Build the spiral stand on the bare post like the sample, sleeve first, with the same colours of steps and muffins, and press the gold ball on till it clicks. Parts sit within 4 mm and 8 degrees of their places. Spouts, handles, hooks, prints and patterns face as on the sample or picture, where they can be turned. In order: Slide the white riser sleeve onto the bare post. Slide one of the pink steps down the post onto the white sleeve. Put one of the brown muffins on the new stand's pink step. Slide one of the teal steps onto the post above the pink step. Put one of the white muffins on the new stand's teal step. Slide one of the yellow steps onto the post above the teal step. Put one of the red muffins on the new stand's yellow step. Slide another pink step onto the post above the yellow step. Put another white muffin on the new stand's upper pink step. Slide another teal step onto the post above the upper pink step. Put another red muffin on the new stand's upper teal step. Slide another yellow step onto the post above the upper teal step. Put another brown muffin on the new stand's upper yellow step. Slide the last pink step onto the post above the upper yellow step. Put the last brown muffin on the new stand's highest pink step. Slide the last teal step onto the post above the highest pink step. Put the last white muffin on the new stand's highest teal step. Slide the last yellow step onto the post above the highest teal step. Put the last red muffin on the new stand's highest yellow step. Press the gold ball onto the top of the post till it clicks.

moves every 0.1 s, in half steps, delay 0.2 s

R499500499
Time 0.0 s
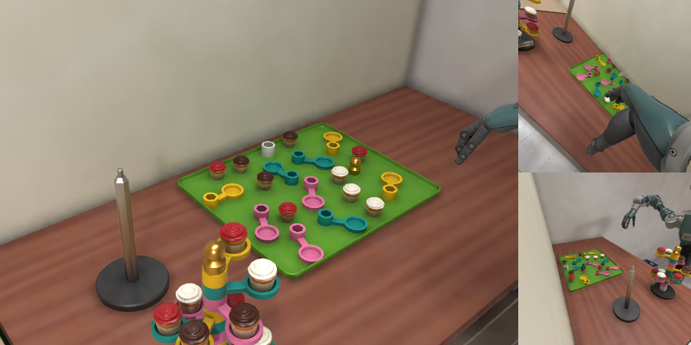C534 R601625444501600499419501558096t515488623i521606624m504606625r487607622l472604602e690575387

hold
Ri501500500r500489501l500498501
Ri502500500m501500500r500458494l502476507
Ri502500500m502500500r502437467l506446496
Rm502500500r503449447l507439468
Rr502477457l505461455
Rl501488464
Rr500500496l500500486
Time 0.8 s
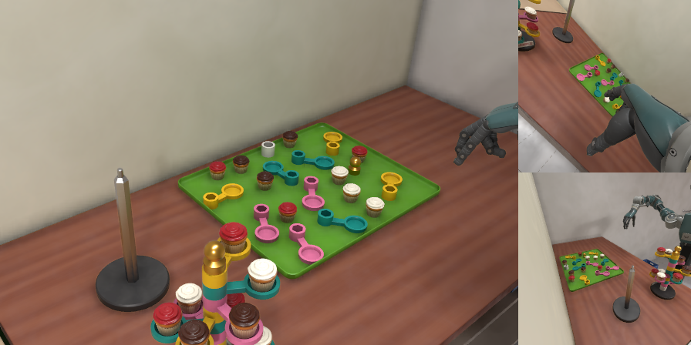C534 R601625444501600499419501558096t515488623i523605624m506606625r489543591l477550598e691575387

Rr500500498l501500496
Rr500500498l501500498 B499498503
Rr500500498 B498494511
Rr500500498 B495488524
Rr500500498l500501499 B493481537
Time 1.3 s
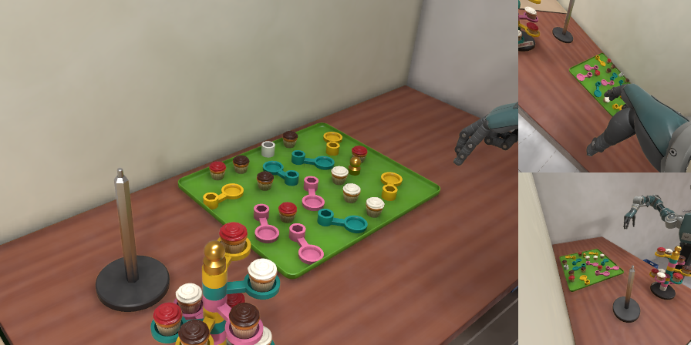C534 R601625444501600499419501558096t515488623i523606624m506606625r490540570l479538562e691575387

B490475548
Rr500500498l500501499 B489470557
B487466566
B486462573
B485459579
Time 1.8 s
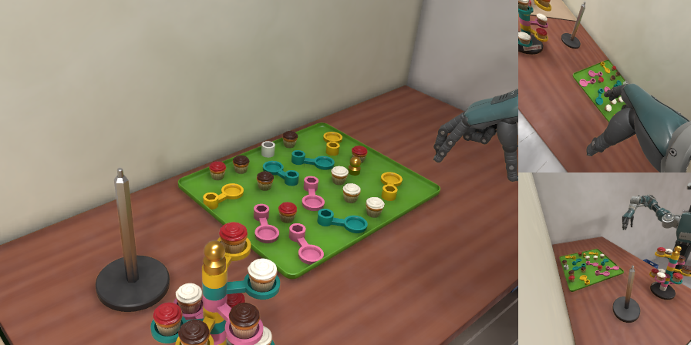C534 R591625448501600499411501545096t515488623i523606624m506606625r490540567l479539560e688575409

Rr500501500 B485457582
B486456583
B486456583
B486457581
B486460577
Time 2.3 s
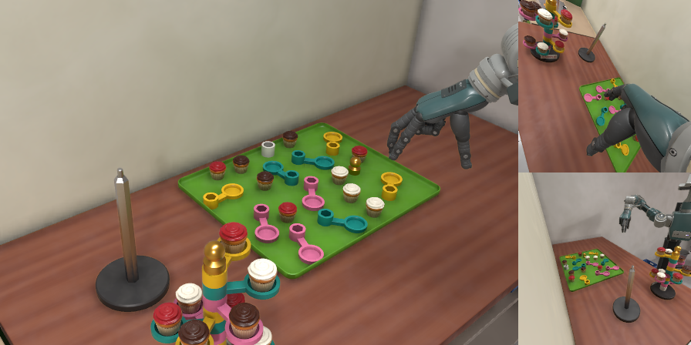C534 R572625452501600500402501518096t515488623i523606624m506606625r490540566l479539560e675575442

B487463571
B488468563
B489472555
B491478544
B493483533
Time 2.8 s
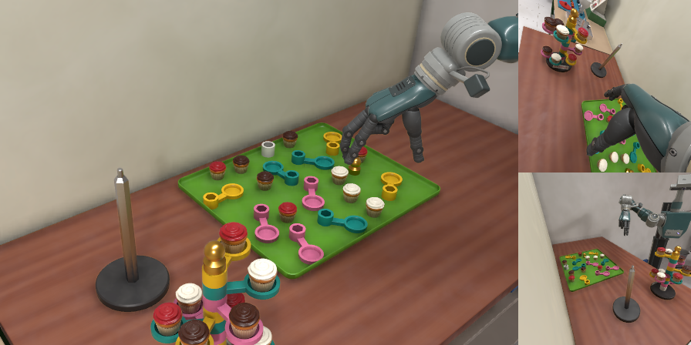C534 R556625451501600500400501494096t515488623i523606624m506606625r490540566l479539560e661575463

B496489520
B498495509
hold
hold
hold
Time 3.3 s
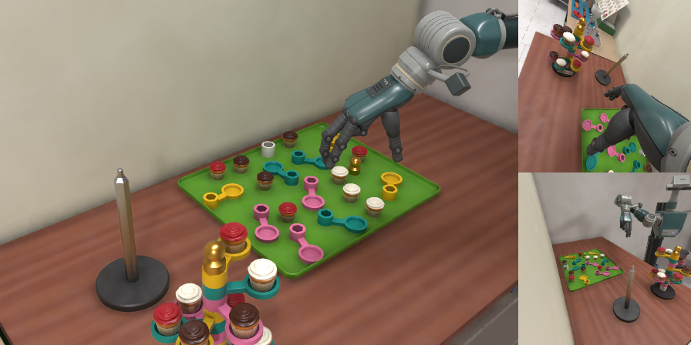C534 R548625450501600500401501484096t515488623i523606624m506606625r490540566l479539560e652574472

hold
hold
R494506508500506500500t500505501i500491501m500494500
R487514520498514502500t500511501i500486501m500489500
R473528539496524502500t500511501i501486500m500488500
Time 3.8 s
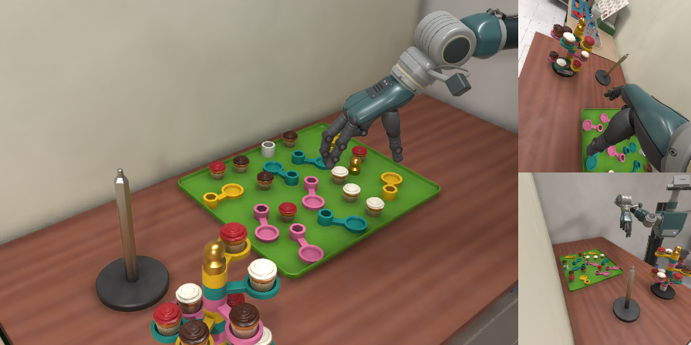C534 R548625449501600500401501484096t515488623i523605624m506606625r490540566l479539560e652574472

R464538553494532502500t500512500i501489500m500488500
R458546563494538504500t500512500i500488500m500488500
R458546565494540504500t500513500i500487500m500488500
R460546565494540504500t500513500i500494500m500488500
R462544565496540506500t500510500i500495500m500495500
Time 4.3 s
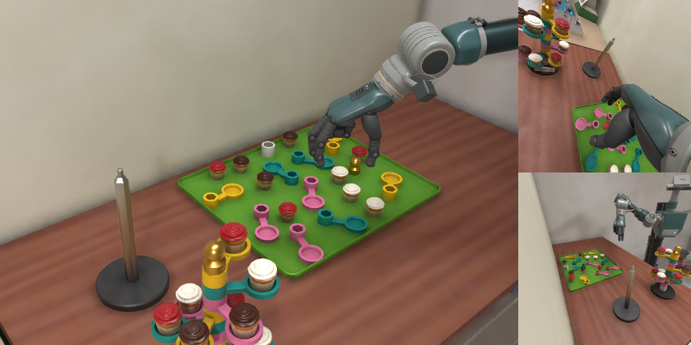C534 R540634462498600495400499509064t515506624i524583625m506587625r490540566l479539560e645571472

R466542567496540506500t500503500m500495500
R468540565494540506500t500502500m500496500e452488502
R472538565494540506500t500507499i500496499m500494499r500500499l500500499e452496506
R474536563494540506500t500501500i500499500m500499500r500499500l501500500
R480534563494540506500t500506499i500497500m500497499r500500499l500500499
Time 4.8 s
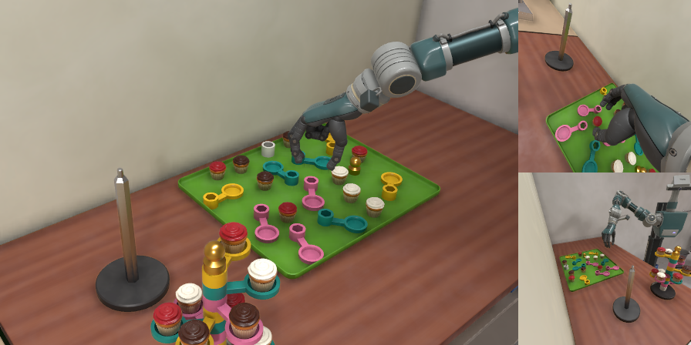C534 R532644477493599492409497540045t515516624i524576625m506577625r490540566l479539560e636568473

R484532561494542506500t500498500i500501500m500501500r500500501l501500500
R490526558494542506500i500501500
R492522554494540508500
R496520554494540510500
R498516552494540510500
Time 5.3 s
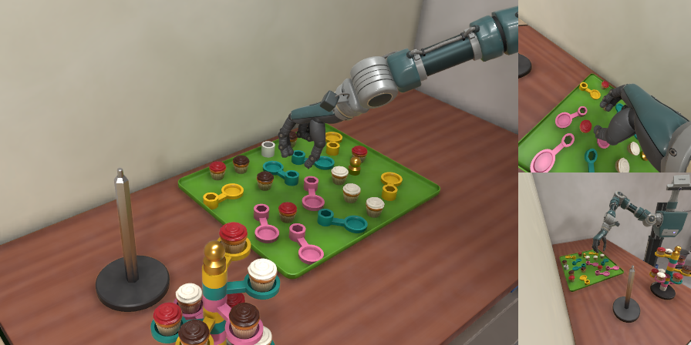C534 R526652494485598490429496570040t515520624i524574625m506575625r490540566l479539559e627571475

R500514550494538510500r500500499
R500512552496538512500
R498512554496538512500
R496512556494540514500
R492514560494540514500
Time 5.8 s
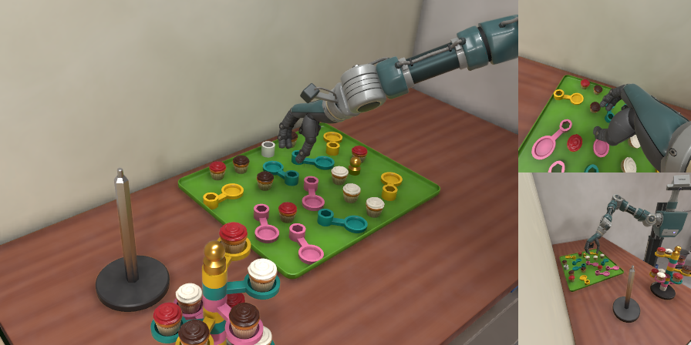C534 R524657509471596493460494592041t515519624i524575625m506575625r490540566l479539559e624579479

R490516562496538514500
R486516563496538514500
R486516561498538514500
R488518560498538512500
R488518558500538512500
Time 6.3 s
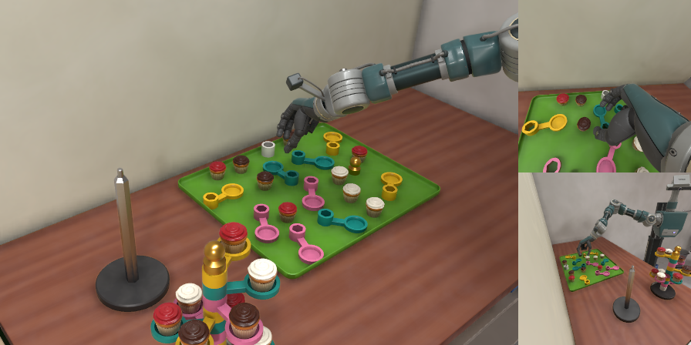C534 R521661524460592500490496599041t515519624i524575625m506575625r490540566l479539559e619587482

R490518556500540512500
R490518554500540512500
R492518552500540512500
R492518550502540510500
R494518548502540510500
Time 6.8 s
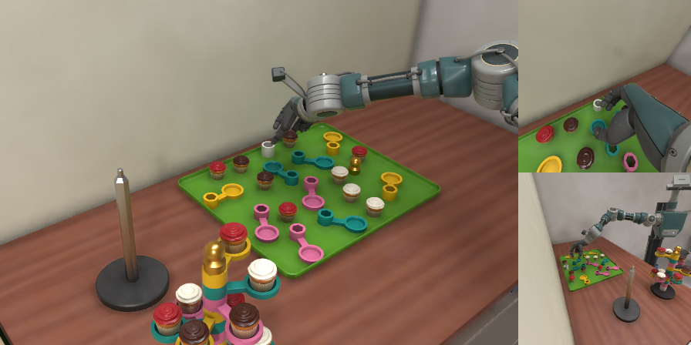C534 R517665540453587514525497597041t515519624i524575625m506575625r490540566l479539559e611602485

R496520546502540508500
R497518542504536508500
R497516534504532506500
R499510524504524504500
R498506514502516502500
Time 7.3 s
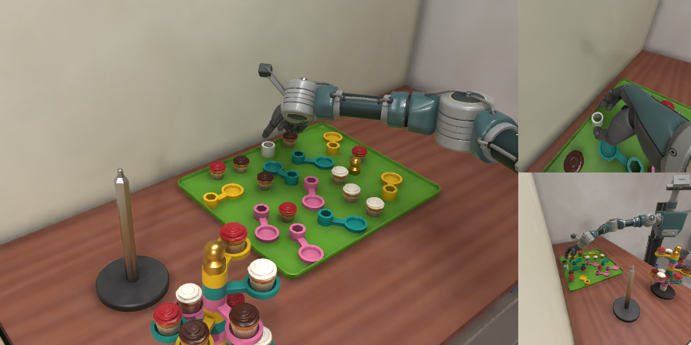C534 R515670553454583531556500583042t515519624i524575625m506575625r490540566l479539559e599624482

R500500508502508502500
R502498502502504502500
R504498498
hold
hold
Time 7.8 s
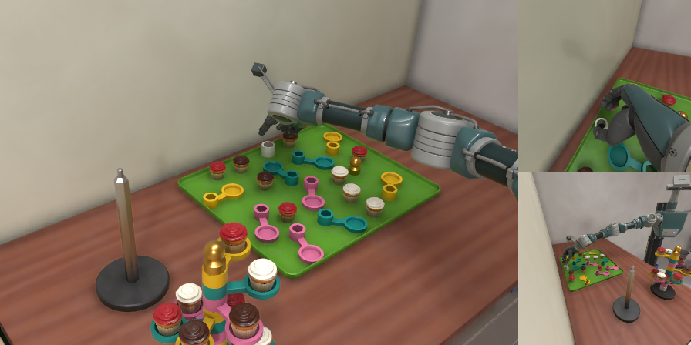C534 R514672558457581539566500575042t515519624i524575625m506575625r490540566l479539559e590630478

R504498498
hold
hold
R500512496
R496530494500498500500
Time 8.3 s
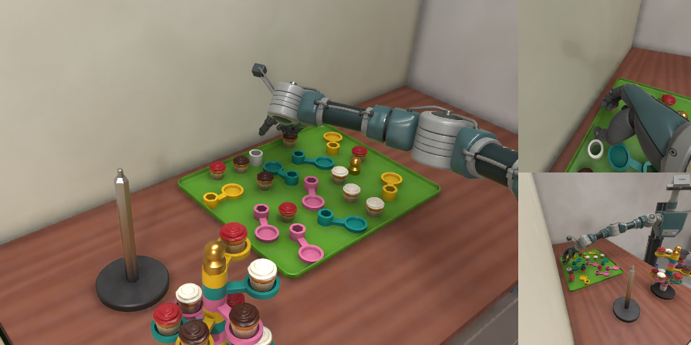C534 R514672558457581539566499575042t515519624i524575625m506575625r490540566l479539559e590631478

R496548494
R502554496
R506550498
R506538496
R502530494
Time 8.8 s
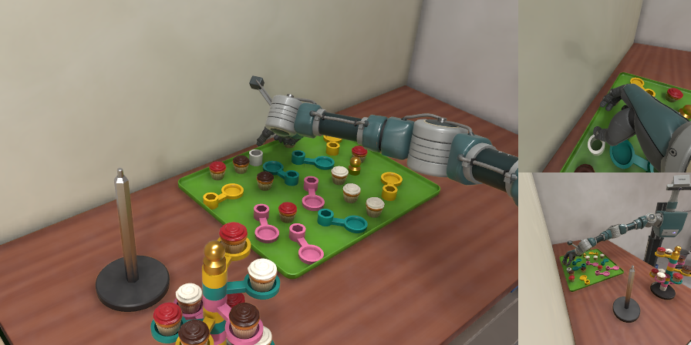C534 R512681558456581539566499575042t515519624i524575625m506575625r490540566l479539559e588634476

R500524496t491495501
Rt488491502
R504496496502500500500t497497500
Rt501500500l499500500
hold
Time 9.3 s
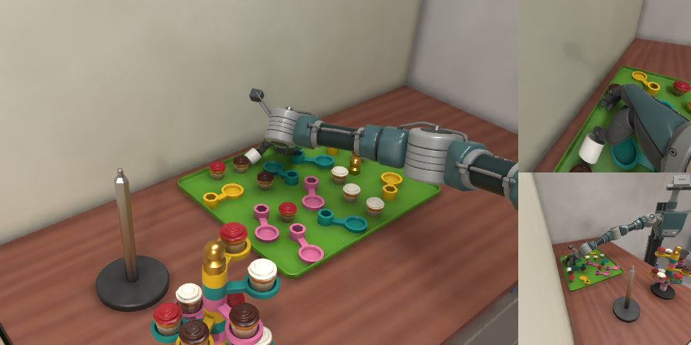C534 R512687558456581538566500575043t513517624i524575625m506575625r490540566l479539559e587637474

hold
hold
R504496496
R508494496
R508494494
hold
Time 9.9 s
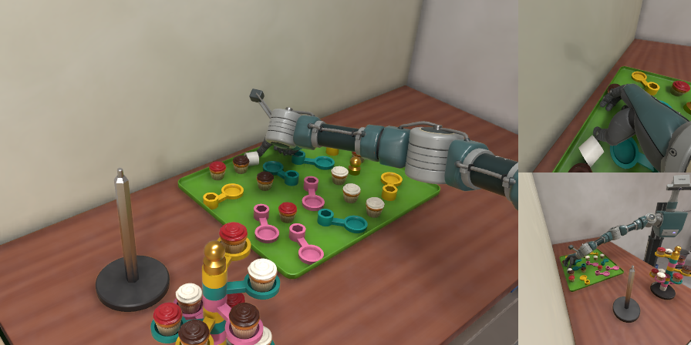C534 R513687558456581539566499575042t515518624i524575625m506575625r490540566l478539559e587637474

R504496496
R504496498
hold
R504488498
R504476496
R498460488
R489452478500496500500
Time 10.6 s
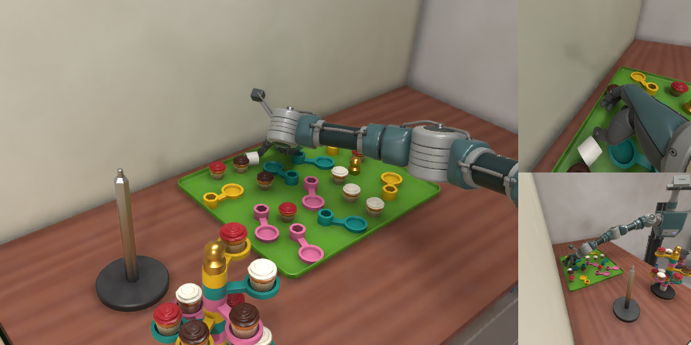C534 R513685557456581539566499575042t515518624i524575625m506575625r490540566l478539559e589636476

R469450467500488500500
R453456458500482500500
R434468444500472500500
R422480435500464500500
R416486429500460502500
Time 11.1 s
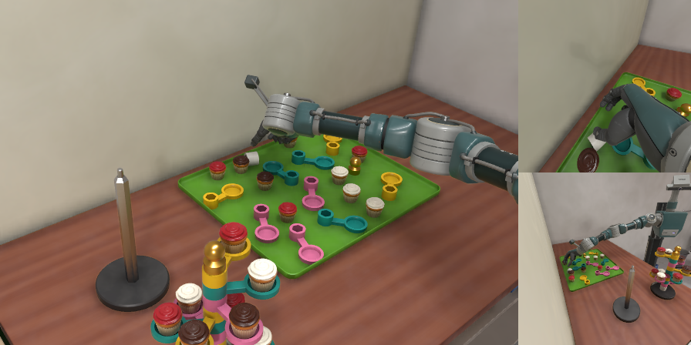C534 R505674550453581535559499581042t515518624i524575625m506575625r490540566l478539559e589633476

R415490423500460502500
R417492421500460502500
R419494421500458500500
R424496429500458500500
R432500438500460500500e469504479
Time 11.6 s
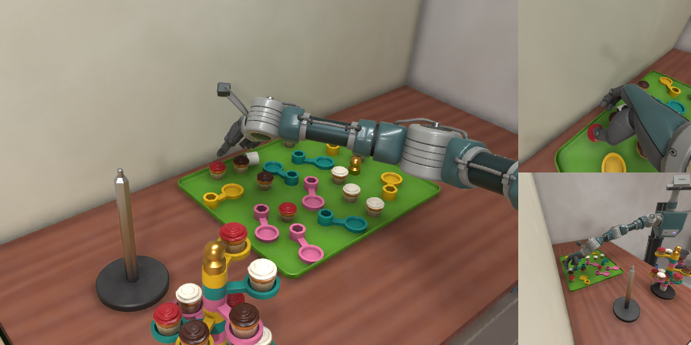C534 R483672531444581517527499596042t515518624i524575625m506575625r490540566l478539559e583636472

R450502456500466502500
R473502473500472502500
R490500488500480502500
R498498496500488502500
R502498498500494500500
